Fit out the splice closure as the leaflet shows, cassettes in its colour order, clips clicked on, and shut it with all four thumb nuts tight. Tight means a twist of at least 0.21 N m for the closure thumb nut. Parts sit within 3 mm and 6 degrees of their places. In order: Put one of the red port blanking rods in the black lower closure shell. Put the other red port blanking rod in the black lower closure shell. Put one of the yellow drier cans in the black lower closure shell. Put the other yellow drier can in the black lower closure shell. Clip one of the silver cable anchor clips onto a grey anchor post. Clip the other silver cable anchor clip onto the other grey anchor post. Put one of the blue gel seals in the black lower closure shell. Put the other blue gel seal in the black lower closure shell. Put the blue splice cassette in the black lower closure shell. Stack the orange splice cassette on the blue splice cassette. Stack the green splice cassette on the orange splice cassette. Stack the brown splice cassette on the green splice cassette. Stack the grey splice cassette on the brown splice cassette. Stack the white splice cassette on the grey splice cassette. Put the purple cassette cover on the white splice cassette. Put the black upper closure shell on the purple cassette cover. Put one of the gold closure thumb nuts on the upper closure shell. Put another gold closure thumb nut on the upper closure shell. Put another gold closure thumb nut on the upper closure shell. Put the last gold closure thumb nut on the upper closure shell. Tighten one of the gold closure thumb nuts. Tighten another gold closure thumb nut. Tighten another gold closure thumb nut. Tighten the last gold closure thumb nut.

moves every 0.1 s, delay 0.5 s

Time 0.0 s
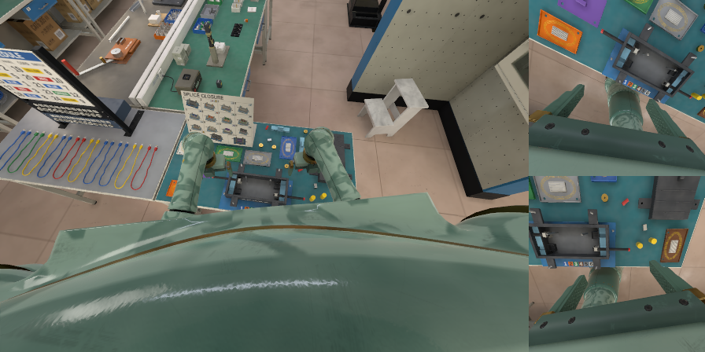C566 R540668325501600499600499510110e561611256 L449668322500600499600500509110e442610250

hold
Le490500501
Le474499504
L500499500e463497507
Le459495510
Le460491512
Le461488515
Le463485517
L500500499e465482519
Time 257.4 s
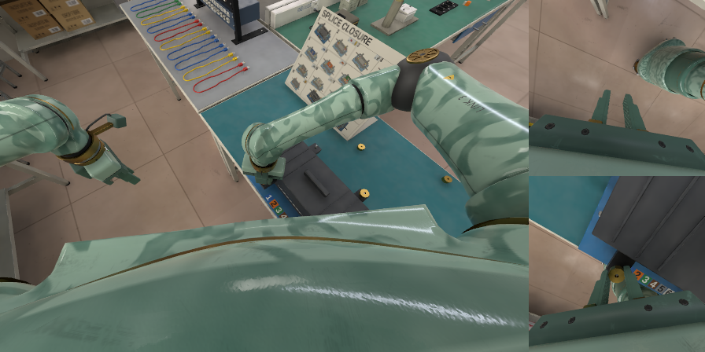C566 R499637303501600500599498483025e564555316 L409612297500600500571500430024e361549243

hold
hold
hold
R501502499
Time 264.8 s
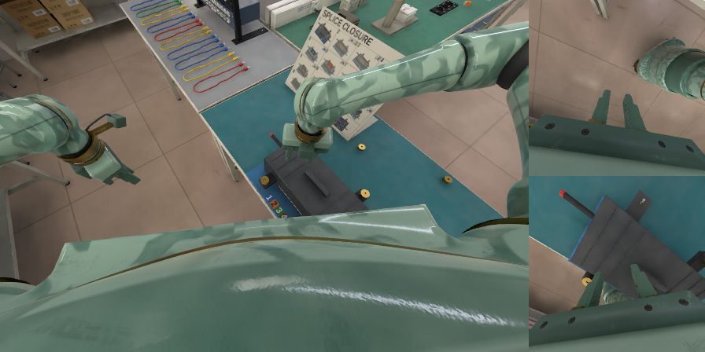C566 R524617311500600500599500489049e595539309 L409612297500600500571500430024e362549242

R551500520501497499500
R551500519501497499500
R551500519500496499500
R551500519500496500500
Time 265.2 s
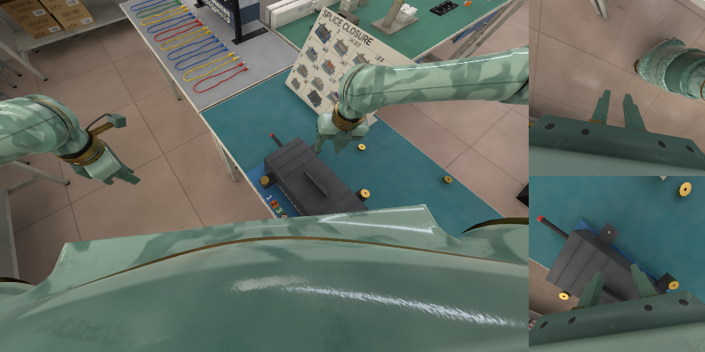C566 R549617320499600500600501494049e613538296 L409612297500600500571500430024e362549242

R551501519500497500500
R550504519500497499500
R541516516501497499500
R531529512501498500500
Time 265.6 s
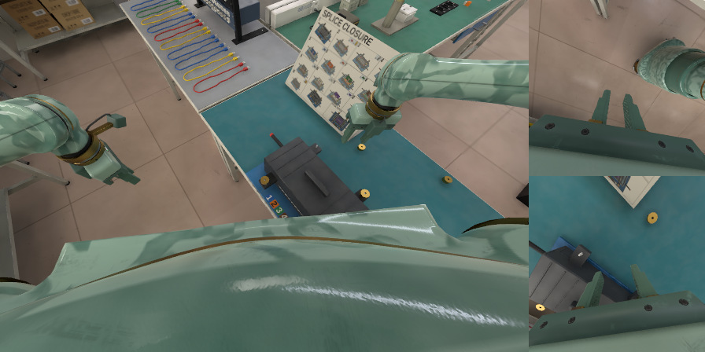C566 R571617328500600500600500499049e623538284 L409612297500600500571500430024e362549242

R518536508500498500500
R507537504500498499500
R500535501
R498530499501499500500
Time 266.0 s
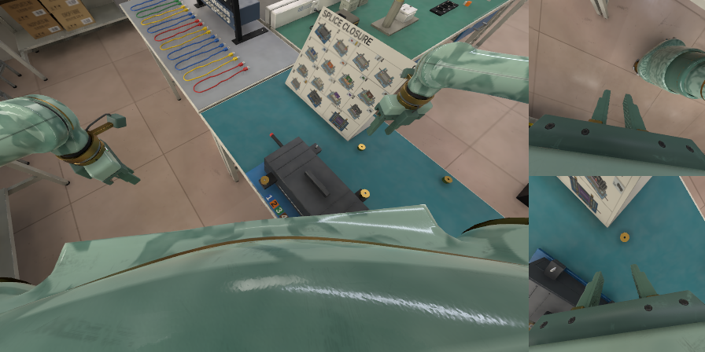C566 R593618336499600499600501505049e627539278 L409612297500600500571500430024e362549243

R498524499501499500500
R499519500
R499511500
hold
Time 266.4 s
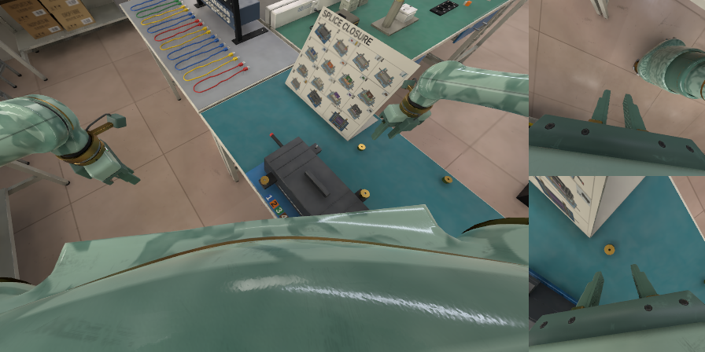C566 R602632340499600499600501508049e625544280 L409612297500600500571500430024e362549242

hold
hold
hold
R498501502e497498505
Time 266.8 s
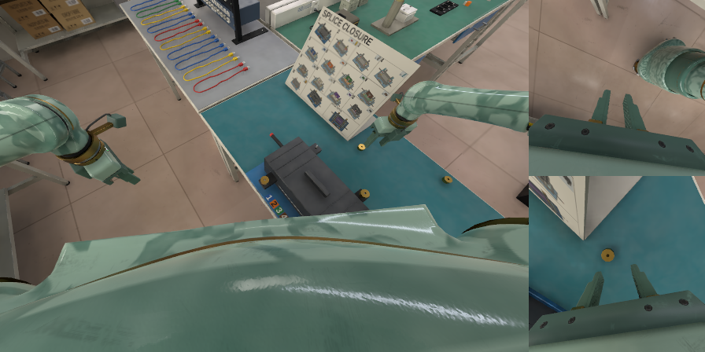C566 R602642340500600499600500509049e622548283 L409612297500600500571500430024e362549243

R495503505500501500500
R491506511500502500500
R489509512500502500500
R492512509
R497515504
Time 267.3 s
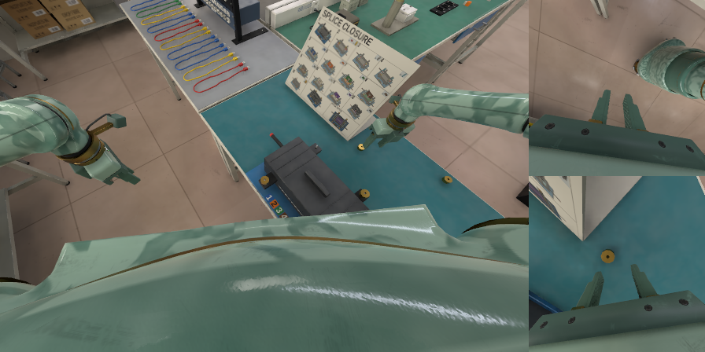C566 R601644340500600500600500509049e622549283 L409612297500600500571500430024e362549243

R500516500
R500514500
R500511500
R500508500
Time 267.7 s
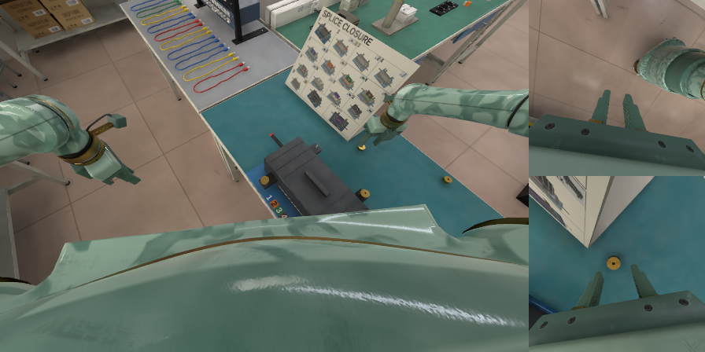C566 R598646343500600500600500507049e618550288 L409612297500600500571500430024e362549243

R500505499
R500503500
R500501500
hold
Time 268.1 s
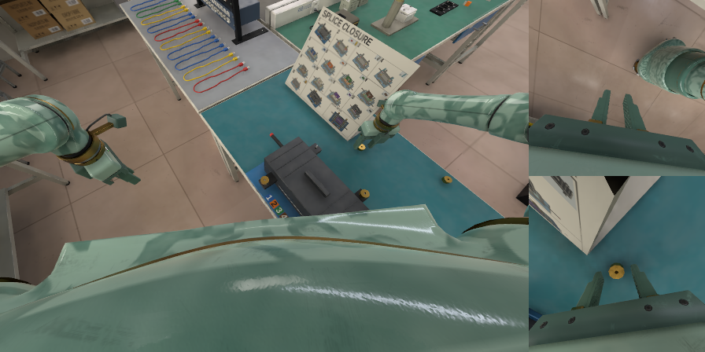C566 R598653344500600500600500507049e615554290 L409612297500600500571500430024e362549243

R500499500500500500460
R500499500500500500460
R500499500500500500469
hold
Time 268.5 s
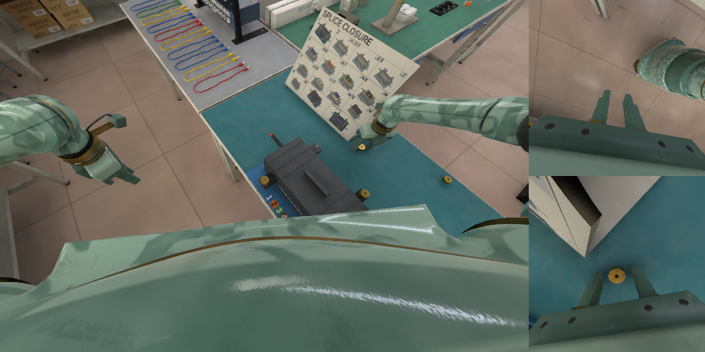C566 R598656345500600500600500507049e614556291 L409612297500600500571500430024e362549243

hold
hold
R501490497
R504480494
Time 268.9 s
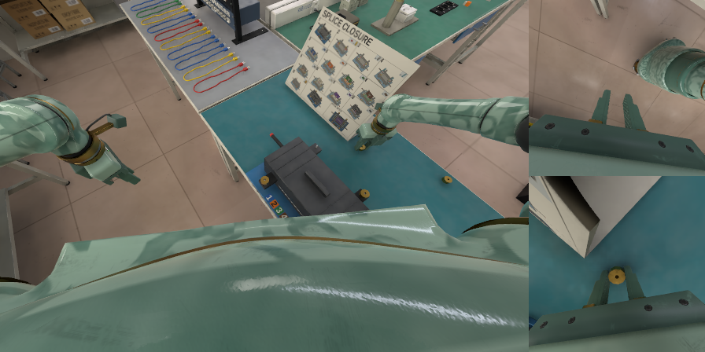C566 R598656345500600500600500507027e614556291 L409612297500600500571500430024e362549243

R508472489
R510467486
R508459488
R505451492
R499446495500501500500
R492448497499502500500
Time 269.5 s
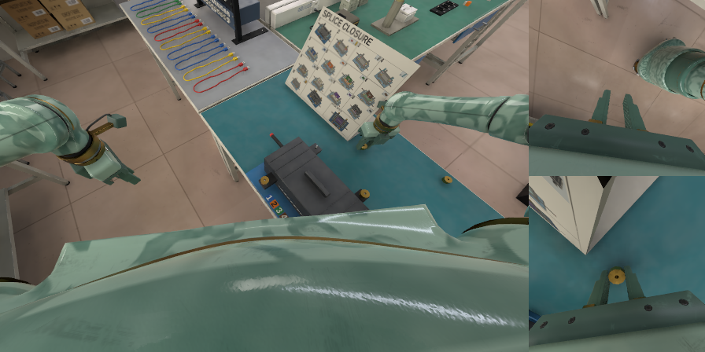C566 R598653344500600500600500506026e617553289 L409612297500600500571500430024e362549242

R476458499499504500500e501484501
R460471499499505500500
R449485499499506500500
R445495499499506500500
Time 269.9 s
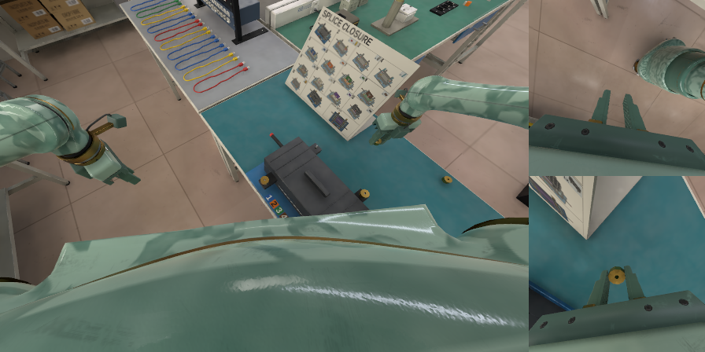C566 R601635339500600501600500506026e624545280 L409612297500600500571500430024e362549243

R443499499500506501500
R444499499500506501500
R446500499500506501500
R449503499500506500500
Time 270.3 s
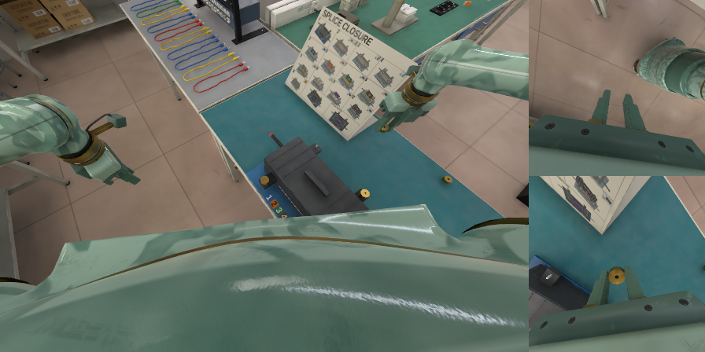C566 R592617338500600501600500501026e626538279 L409612297500600500571500430024e362549243

R457510499500505501500
R467518499500504501500
R479523499500503501500
R489525500e488510508
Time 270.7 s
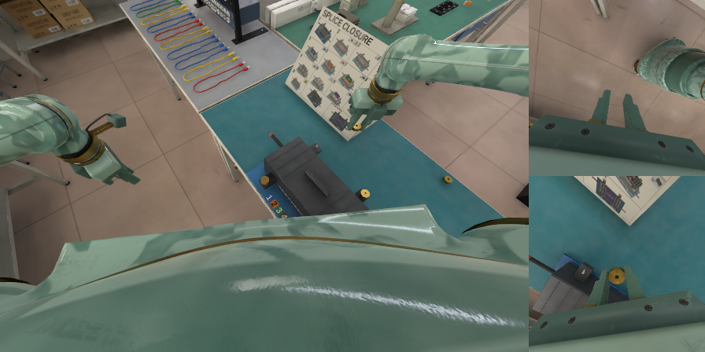C566 R568616338500600500600500492026e618538291 L409612297500600500571500430024e362549243

R496522500501501500500
R499517500
R500510500
hold
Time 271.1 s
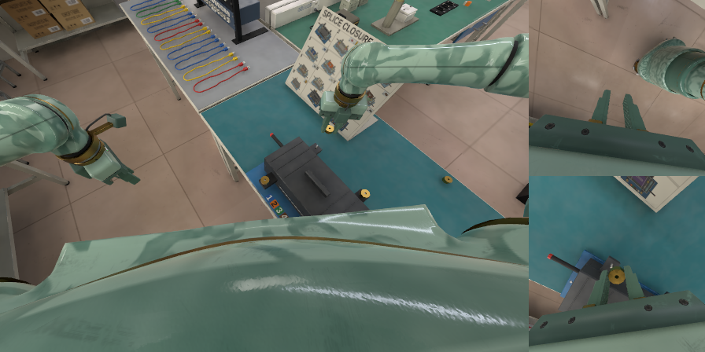C566 R552619338500600500599500485026e607540301 L409612297500600500571500430024e362549242

hold
hold
R501499499
hold
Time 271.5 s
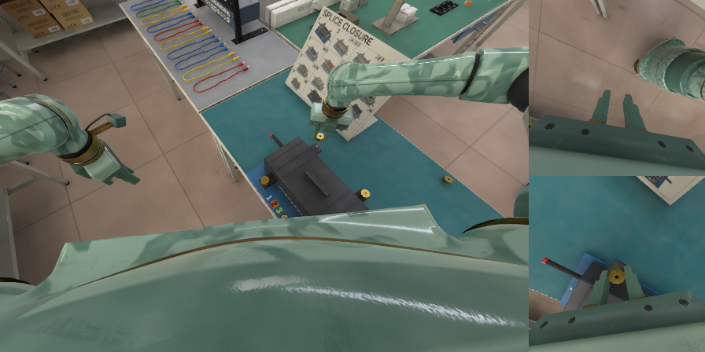C566 R547629338500600500598500482026e603544304 L409612297500600500571500430024e362548242

hold
hold
R500500499
R499501496
R499501494
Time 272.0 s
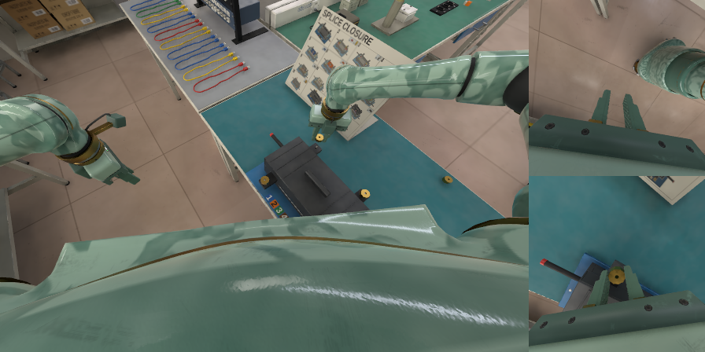C566 R547630339500600500598500482026e603545304 L409612297500600500571500430024e362548242

R500501494
R500502495
R500502495
R499502495
R499503496
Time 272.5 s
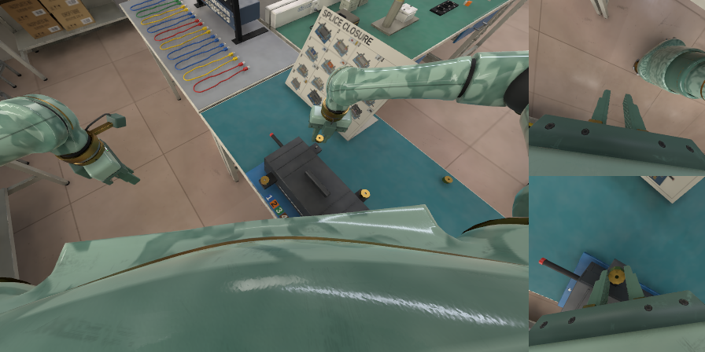C566 R547631337500600500598500482026e603545303 L409612297500600500571500430024e362548242

R500504498
R500504500
R500504500
R500505500
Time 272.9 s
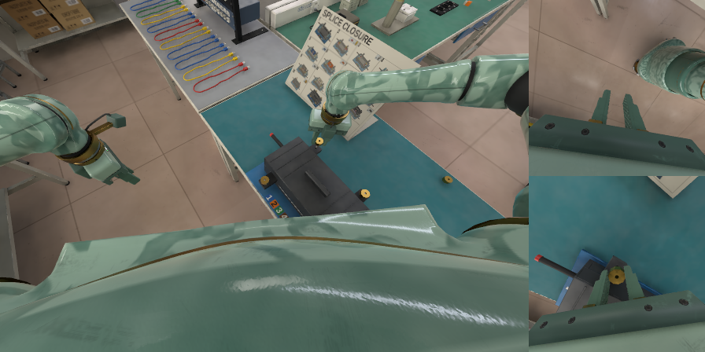C566 R547632335500600500598500483026e603546303 L409612297500600500571500430024e362548242

R500505499
R500504499
R500504499
R500505499
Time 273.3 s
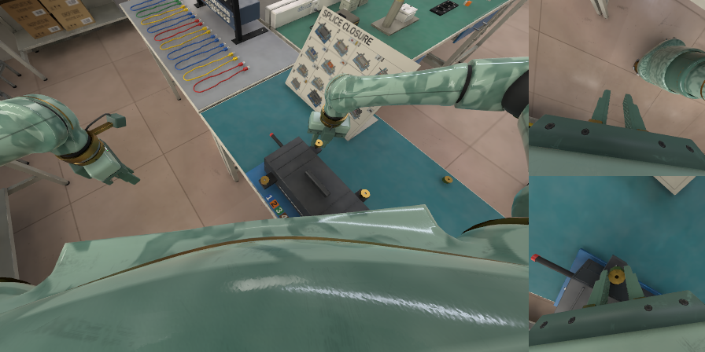C566 R546633335500600500598500482026e603547303 L409612297500600500571500430024e362548242

R500505499
R500505499
R500499499
hold
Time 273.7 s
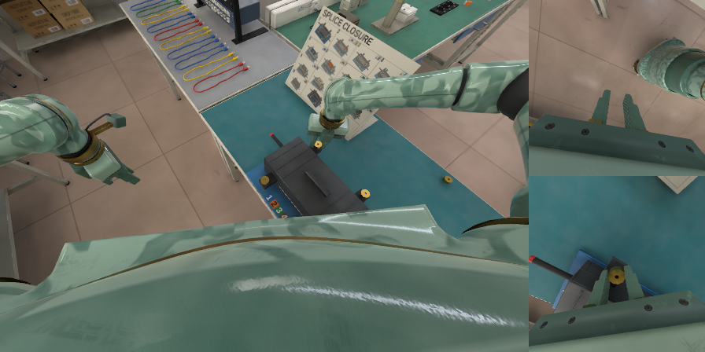C566 R546635335500600500598500482026e603548303 L409612297500600500571500430024e362548242

hold
hold
hold
hold
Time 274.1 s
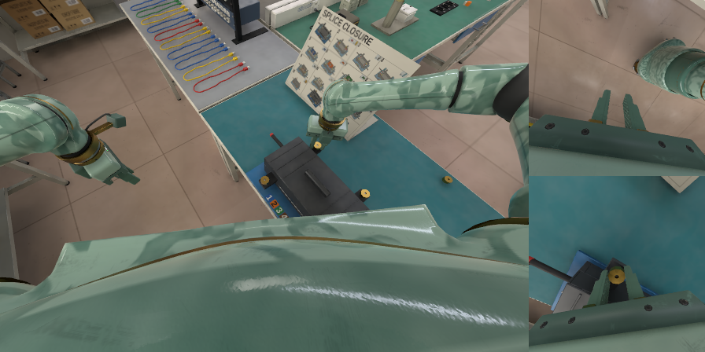C566 R546637335500600501598500483026e602549303 L409612297500600500571500430024e362549243

R500499499500500500511
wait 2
R501493500
R501483500
R501472499
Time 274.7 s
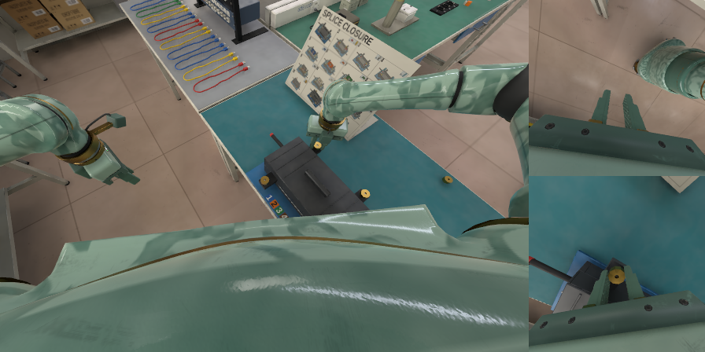C566 R546637335500600500598500483026e602549303 L409612297500600500571500430024e362548242

R503464498
R514463497
R529466494499501500512
R543477491
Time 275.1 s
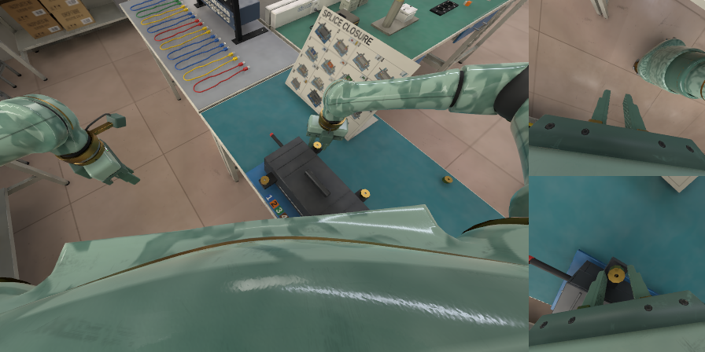C566 R546636335500600500598500483037e603548303 L409612297500600500571500430024e362548242

R552489489
R555498488
R556500488
R556500488500501499500
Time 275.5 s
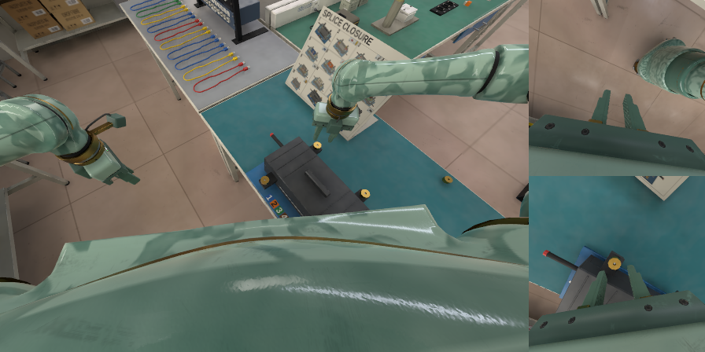C566 R549622334500600501598500482037e608541300 L409612297500600500571500430024e362548242

R556500488
R556500488
R556500488
R555500488499501500500
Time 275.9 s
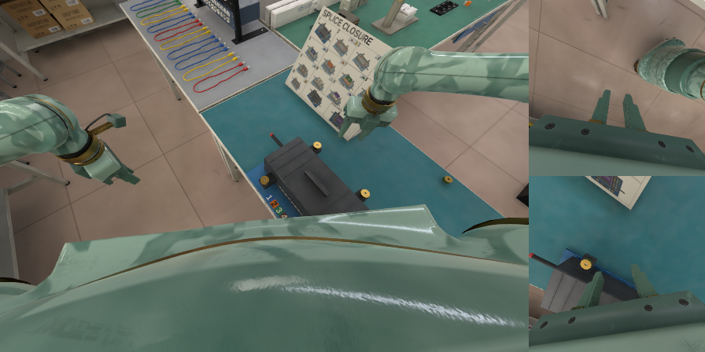C566 R569616330499600500598501482049e621538286 L409612297500600500571500430024e362548242

R555500489
R556500489500501499500
R556500488
R556500488
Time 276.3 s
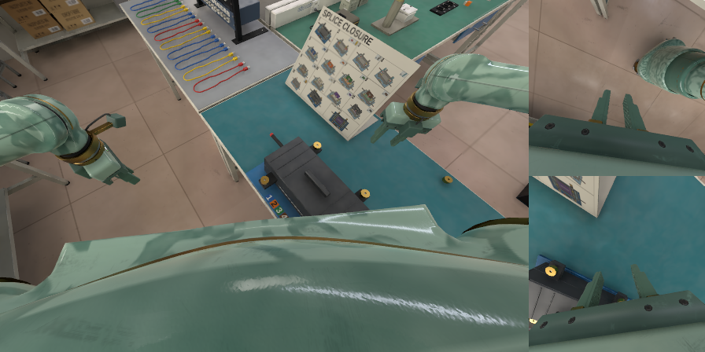C566 R593616325500600500598500481049e631538268 L409612297500600500571500430024e362548242

R555500488500501500500
R555500489
R555500489500501499500e500502492
R555501489e499503496
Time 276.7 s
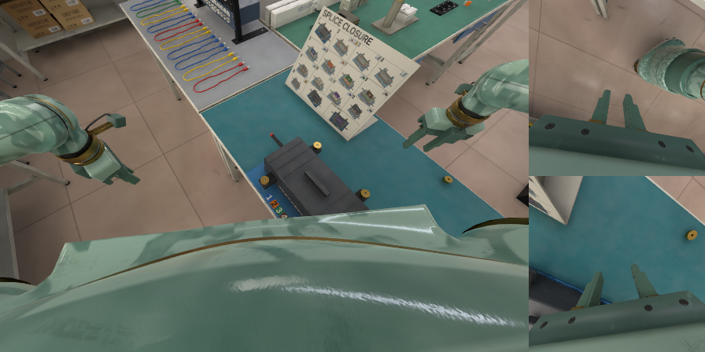C566 R616616319499600500598501480049e635537254 L409612297500600500571500430024e362548242

R555502488e499502501
R549511490
R539525492500501500500
R525535496500501499500
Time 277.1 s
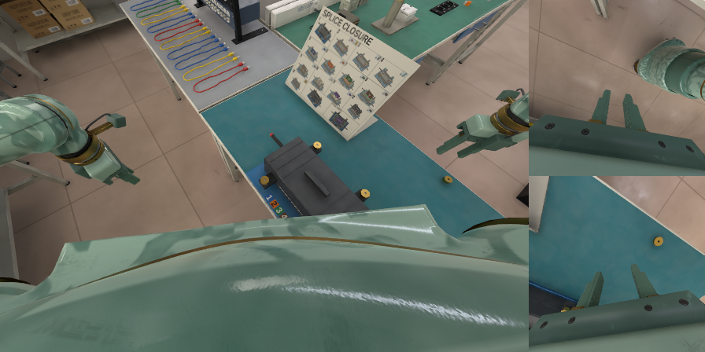C566 R640616314499600500598501479049e636536247 L409612297500600500571500430024e362548242

R512538499
R503537500
R500533500
R499527500
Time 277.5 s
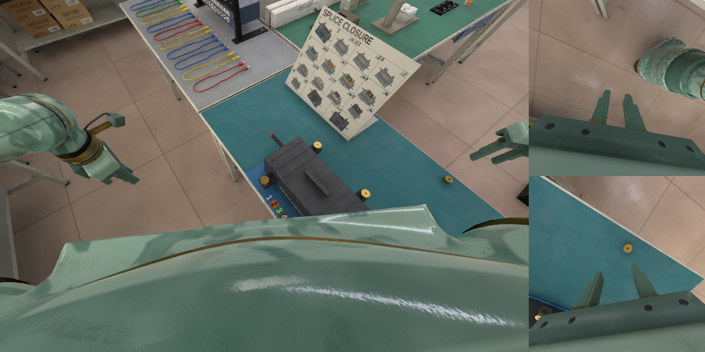C566 R662618309499600500598501478049e636537248 L409612297500600501571500430024e362548242

R499521500
R499513500
R499505500
hold
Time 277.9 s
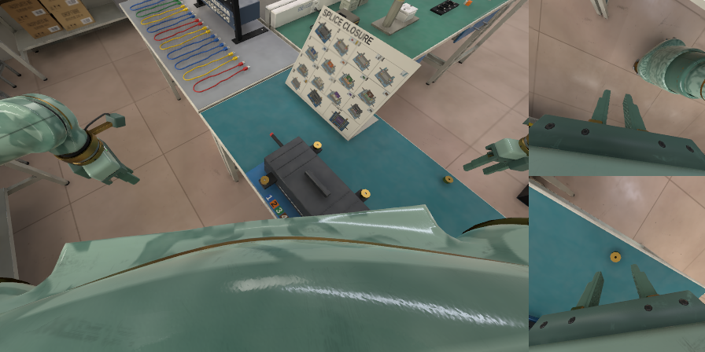C566 R670633307500600499597500478049e634540257 L409612297500600500571500430024e362548242

hold
hold
R499507501
R498514501500501500500
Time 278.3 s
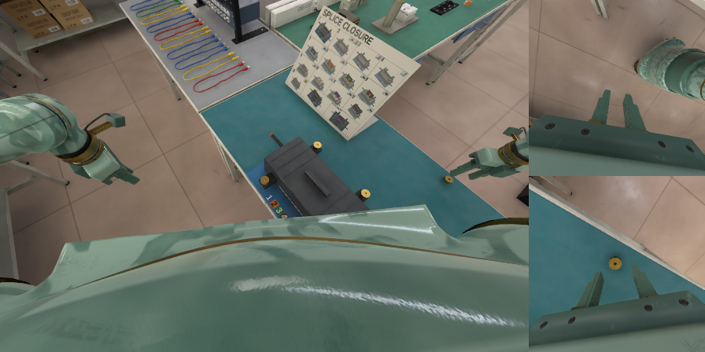C566 R669642307500600499597500478049e632544263 L409612297500600500571500430024e362548242

R498519501
R499520501501501500500
R499519500
R499515500
R500509500500500500500
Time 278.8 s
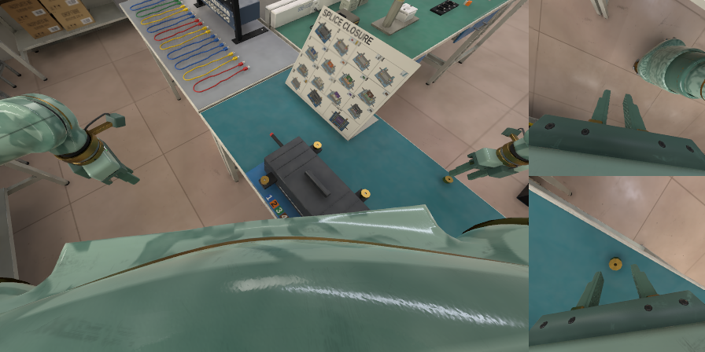C566 R669643308500600500597500478049e632545264 L409612297500600500571500430024e362548242

R500504500
R500502500
hold
hold
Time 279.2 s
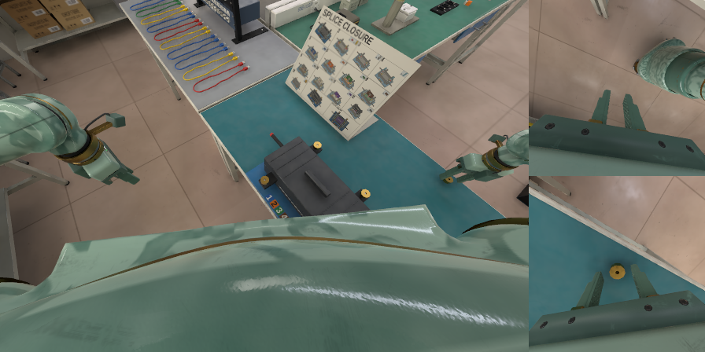C566 R669652308500600500597500476049e629551268 L409612297500600500571500430024e362548242

R500499499500500500460
R500499499500500500460
R500499500500500500460
R500500500500500500490
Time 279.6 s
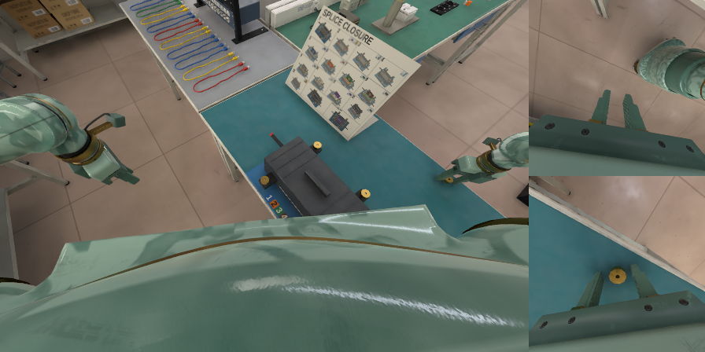C566 R669654308500600500597500477049e628554270 L409612297500600500571500430024e362548242

R500500500500500500490
R500500500500500500490
hold
hold
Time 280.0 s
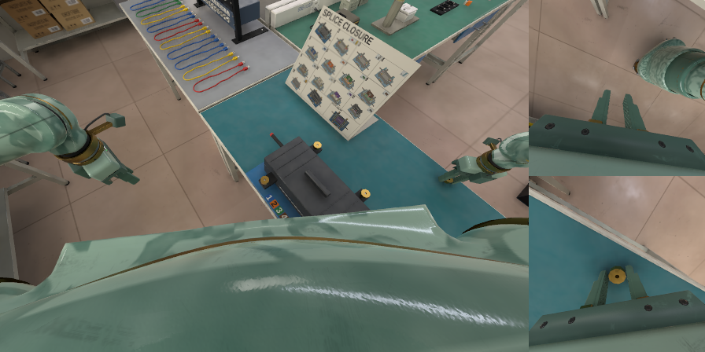C566 R669654308500600500597500477027e628553270 L409612297500600500571500430024e362548242

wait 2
R500490499
R500479499
R500469499
R500463500
R500456500
R499450499
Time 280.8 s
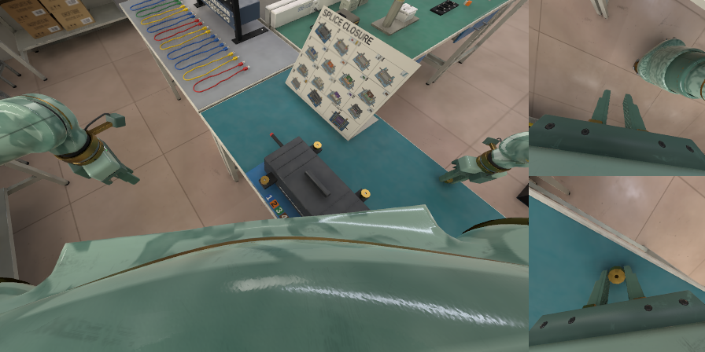C566 R669654308500600500597500477027e628554270 L409612297500600500571500430024e362548242

R496448498500498500500
R490450499500496500500
R474461499499494501500
R458475499499493501500
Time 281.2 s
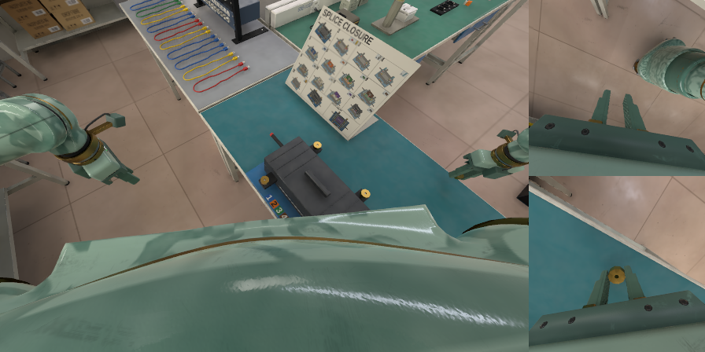C566 R669643308500600500597500477027e632545263 L409612297500600500571500430024e362548242

R449487499499491500500
R445495499499490501500
R445500499499489501500
R444501498500488501500
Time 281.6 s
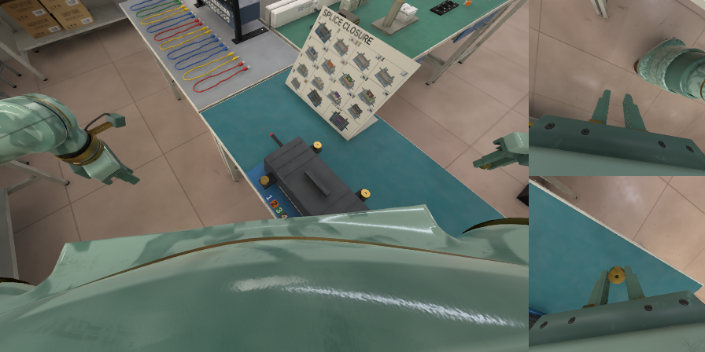C566 R667622308500600501598500479026e636537249 L409612297500600500571500430024e362548242

R444501498500488501500
R444500498500488501500
R444500499499487501500
R444501499499487501500
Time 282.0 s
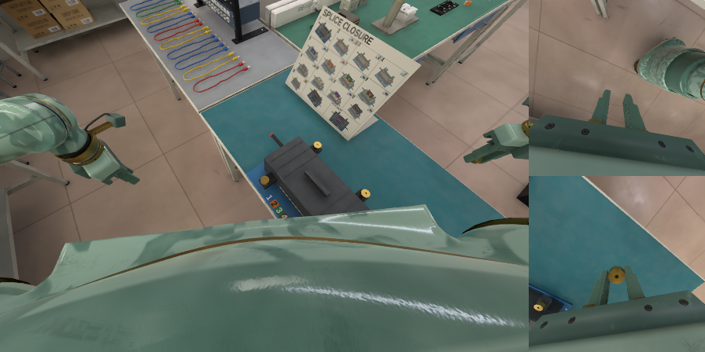C566 R647615308501600500600499491026e636534241 L409612297500600500571500430024e362548243

R444500499499487501500
R444500498500487501500
R445500498500487500500
R446500499500486500500
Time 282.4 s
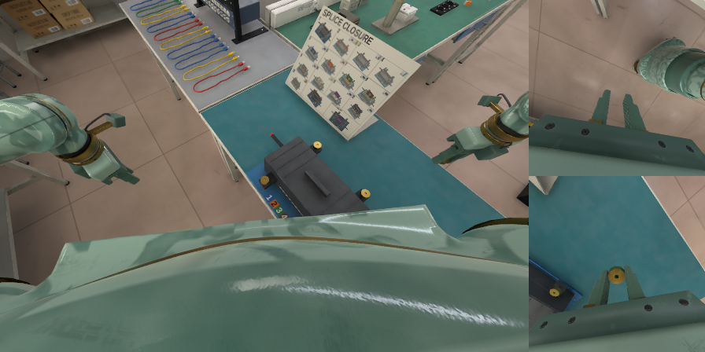C566 R624615308501600501600499508026e636534242 L409612297500600500571500430024e362548243

R445500499500486500500
R445500499499487501500e487508542
R445499499500487501500e483508544
R446499499500488500500
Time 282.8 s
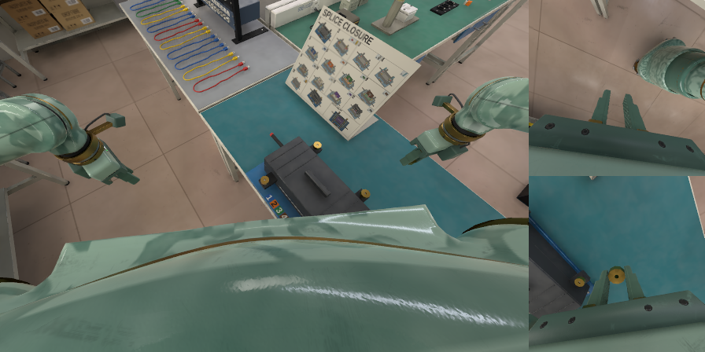C566 R600615308500600500596500527026e636536250 L409612297500600500571500430024e362548242

R445500498500488500500
R445499499500488501500
R445499499500489501500
R446499498500489500500
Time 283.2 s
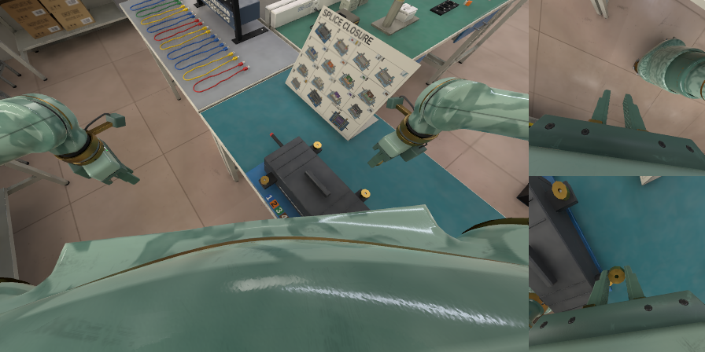C566 R577615308500600500589500546026e632540266 L409612297500600500571500430024e362548242

R450499498500490500500
R453499499500492501500
R458499499500493501500
R464499499500494501500
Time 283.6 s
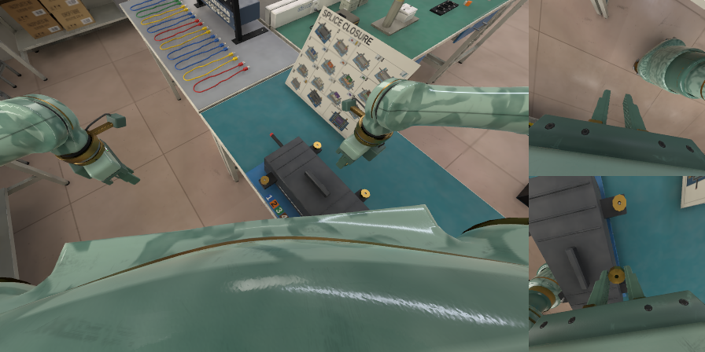C566 R556616308500600500580500559026e621545286 L409612297500600500571500430024e362548242

R469499499500496501500
R475499499500497500500
R485499499
hold
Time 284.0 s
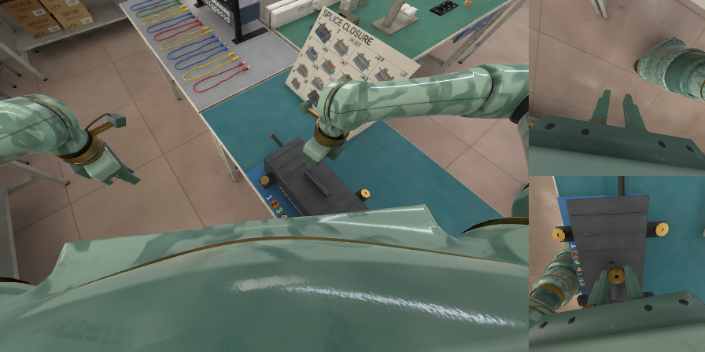C566 R532615308500600500570500572026e603548303 L409612297500600500571500430024e362548242

hold
hold
hold
hold
